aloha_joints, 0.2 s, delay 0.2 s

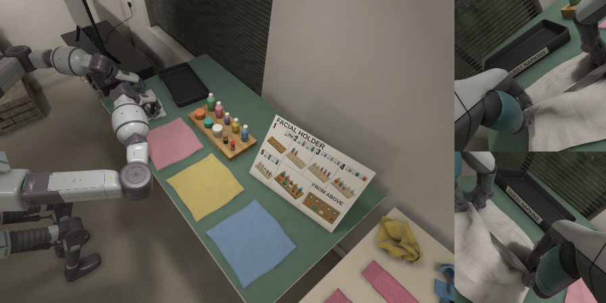R joints 112 31 -78 107 46 -81 64, 775 31 20, 0 -1 -100, 98 19 0, 0, tips 23 49 151, 30 68 154, 6 67 154. L joints 112 58 -77 111 57 -67 48, 781 226 20, -1 -1 -100, -99 16 1, 0, tips 23 -68 148, 30 -88 154, 6 -87 153. Torso joints 281. Base. Camera 470 -1043 1054, 36 48 -80, 79 -61 -1
[1.946, 1.005, -1.351, 1.942, 0.992, -1.164, 0.844, 0.00, 0.023, -0.068, 0.148, 0.030, -0.088, 0.154, 0.006, -0.087, 0.153, 1.952, 0.534, -1.367, 1.875, 0.805, -1.421, 1.121, 0.00, 0.023, 0.049, 0.151, 0.030, 0.068, 0.154, 0.006, 0.067, 0.154, 0.281, 0.000, 0.000, 0.000]

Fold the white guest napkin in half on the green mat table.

[1.983, 1.016, -1.319, 1.970, 1.029, -1.216, 0.819, 0.00, 0.025, -0.084, 0.141, 0.030, -0.072, 0.150, 0.006, -0.083, 0.152, 1.989, 0.518, -1.330, 1.843, 0.847, -1.459, 1.102, 0.00, 0.024, 0.072, 0.142, 0.029, 0.050, 0.146, 0.006, 0.059, 0.150, 0.281, 0.000, 0.000, 0.000]
